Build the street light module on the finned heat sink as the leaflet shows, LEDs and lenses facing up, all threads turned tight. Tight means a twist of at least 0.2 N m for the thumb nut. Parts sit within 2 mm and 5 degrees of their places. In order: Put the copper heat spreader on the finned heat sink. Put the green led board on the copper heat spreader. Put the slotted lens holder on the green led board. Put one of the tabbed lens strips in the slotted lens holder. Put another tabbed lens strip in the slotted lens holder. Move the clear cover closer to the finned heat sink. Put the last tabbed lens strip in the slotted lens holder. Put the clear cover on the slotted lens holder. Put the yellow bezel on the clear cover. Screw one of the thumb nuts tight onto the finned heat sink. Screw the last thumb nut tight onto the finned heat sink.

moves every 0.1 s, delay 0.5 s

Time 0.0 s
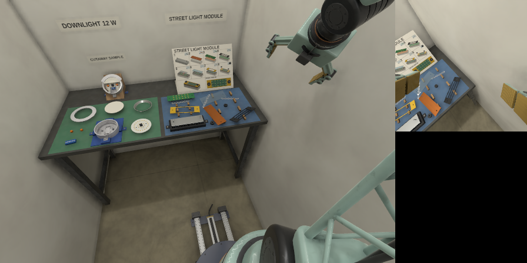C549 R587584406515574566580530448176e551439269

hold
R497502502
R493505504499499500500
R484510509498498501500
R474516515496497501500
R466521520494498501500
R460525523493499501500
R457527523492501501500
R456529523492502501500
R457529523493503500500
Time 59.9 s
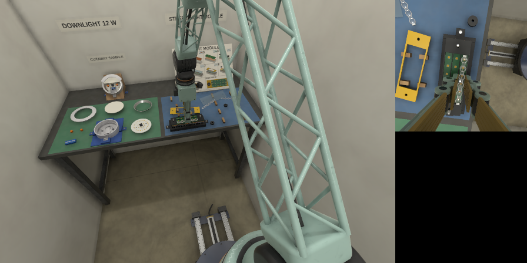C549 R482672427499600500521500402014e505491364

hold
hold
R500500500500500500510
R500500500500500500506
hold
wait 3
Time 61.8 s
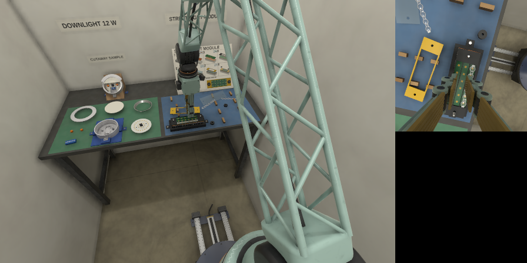C549 R488666438501600500535499406021e510491366

R521514536503488499500
R517514527503490499500
R511514520503493499500
R506512511503496499500
R503510505
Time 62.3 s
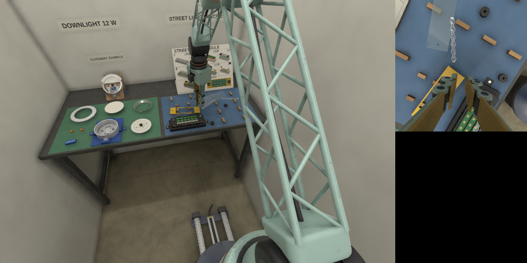C549 R502670462503600500558499419021e518504378

R500505500
hold
hold
hold
hold
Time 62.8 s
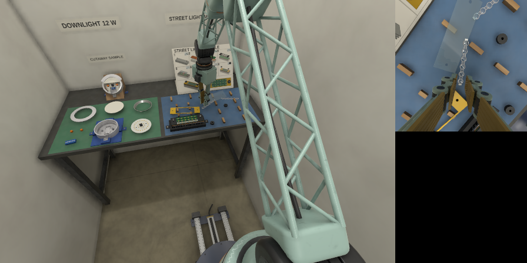C549 R507676471503600502567500426021e520511384

hold
R500502500
R500504500
R500505500
R500505500
R500505500
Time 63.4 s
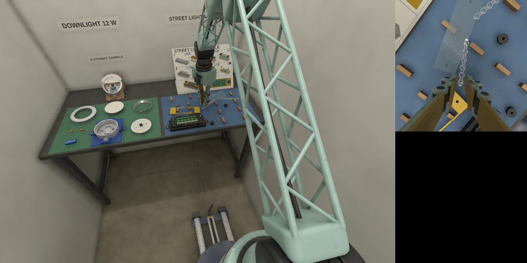C549 R507677471503600503567500426021e520511384

R500506500
R500505500
R500505500
R501505500
R501505500
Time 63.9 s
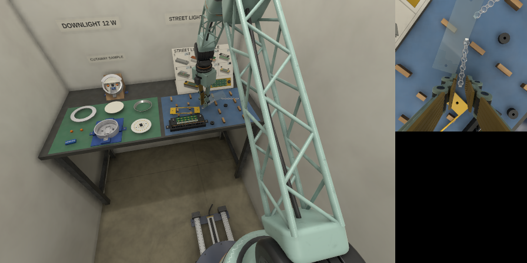C549 R507679471503600503567500426021e520512385

R500504500
R500503500
R500502500
hold
R500502500499500500500
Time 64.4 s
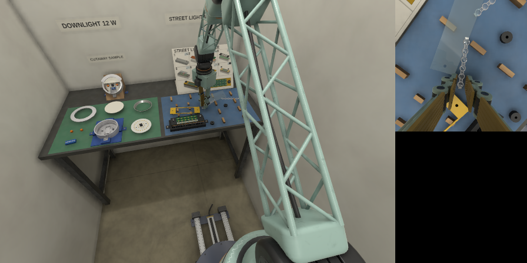C549 R507682471503600503567500426021e520514386

hold
hold
R500500500
hold
hold
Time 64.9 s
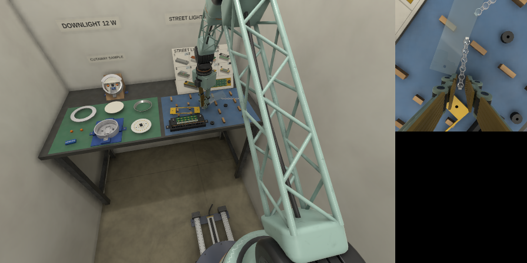C549 R507683471503600503567500426021e520515386

hold
hold
hold
R500501500500500500491
hold
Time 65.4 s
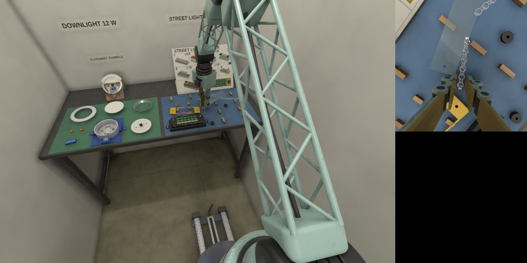C549 R507683471503600503567500426021e520515386

R500502500
hold
hold
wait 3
R500494500
R500487500
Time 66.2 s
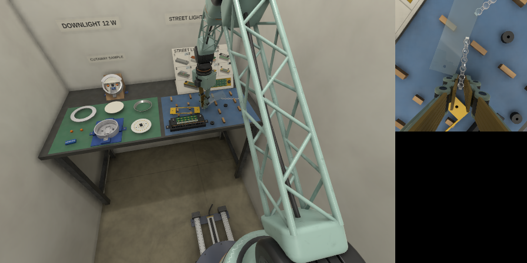C549 R507683471504600503567500426014e520515387

R499480499
R496478496500502501500
R488479486499507501500
R479481475499510501500
R471484467499512500500
R466486461498514501500
R464488459498514501500
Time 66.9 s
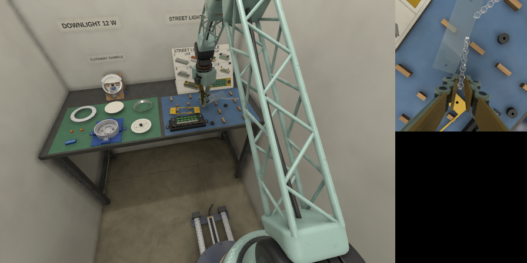C549 R506676470503600503566501425014e520510383

R464490459498514501500
R463493458498514502500
R464495459498514502500
R469499464497512502500
R473503470497511502500
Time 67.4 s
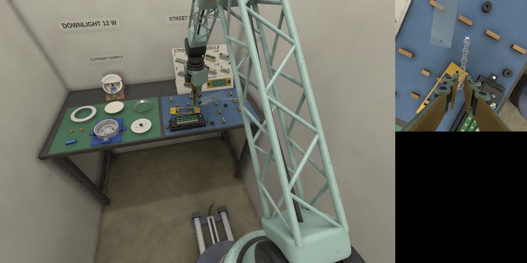C549 R491667453502600502548501412014e512498372

R482509479498508502500
R488511487498505501500
R495513494
R498511498499501501500
R500506500
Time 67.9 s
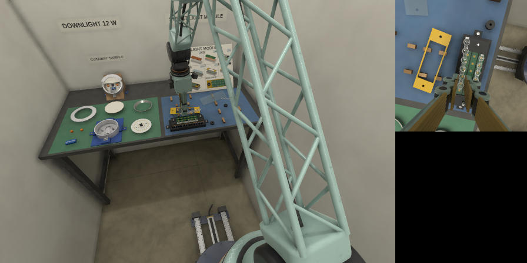C549 R474666433500600501525501403014e502490362

hold
hold
hold
hold
hold
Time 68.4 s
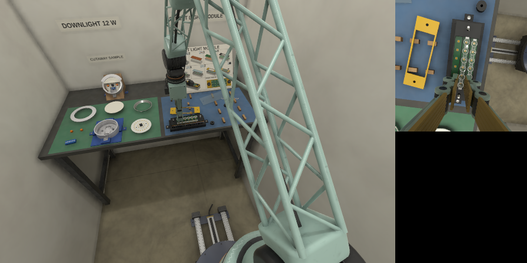C549 R471671429499600500520500402014e499492363

hold
R500501500
R500503500
R500504500
R500504500
R500504500
hold
R500500500
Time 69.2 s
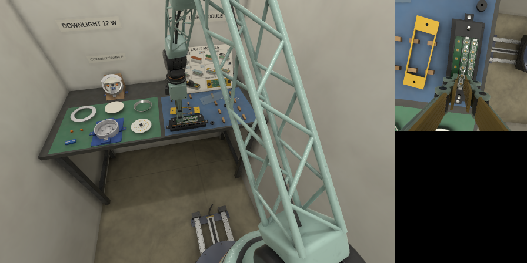C549 R471671429499600500520500402014e499493363

hold
hold
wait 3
R500500500500500500506
hold
hold
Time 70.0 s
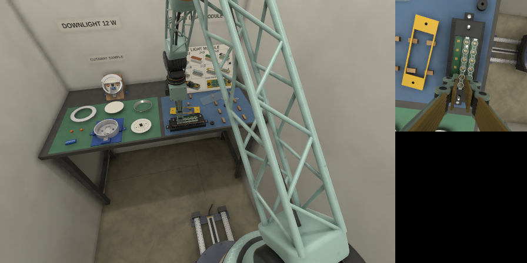C549 R471672429499600500520500402014e499493364

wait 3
R500494500
R501488501500499499540
R506486507502498495540
R512489515504497490540
R521492526506496485540
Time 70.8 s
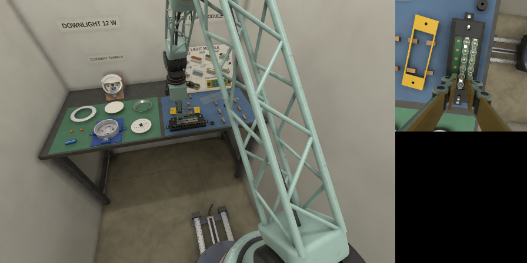C549 R471672429499600500520500402021e499493364

R530494535508495481534
R535497542509495480500
R536499544510495480500
R537500544511496480500
R537502544512496480500
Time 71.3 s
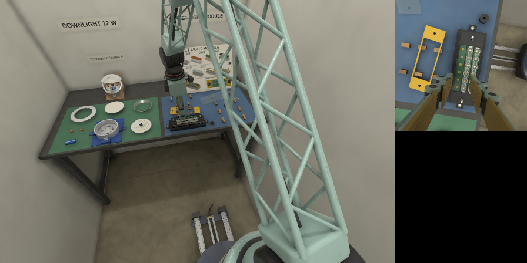C549 R476666435511599505525502403056e497492362

R537503545513496480500
R537504545513496480500
R536505544514496481500
R536505542514496481500
R534506540513496483500
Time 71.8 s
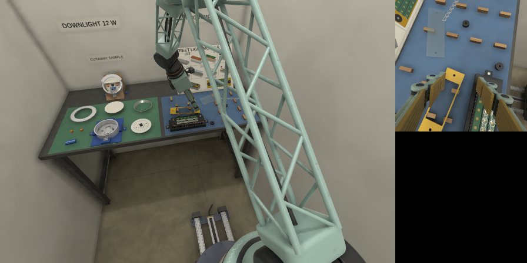C549 R495666458540589521534507406076e493502369

R531508536512496484500
R526508529511497487500
R518509521510497489500
R513508513
R508508507
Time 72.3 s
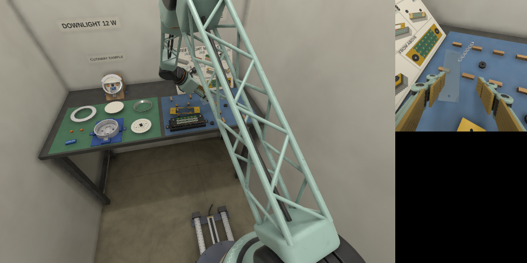C549 R514668480562567539542513410076e490518380

hold
R501502501
hold
hold
hold
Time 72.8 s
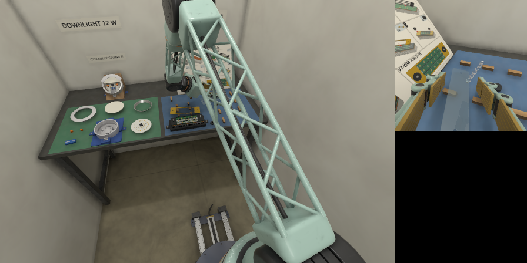C549 R523672491570553548547517413076e490531387

hold
R503504502
R506509504
R509514507
R511514508
R510514506
